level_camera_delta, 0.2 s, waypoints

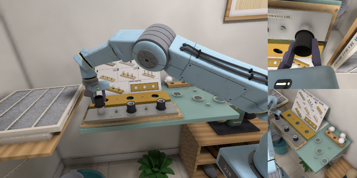R -205 325 570, 0 100 0, -94 0 -35, 41. Camera 432, -3 43 90, 100 6 0

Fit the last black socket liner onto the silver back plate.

R500519500500500500490
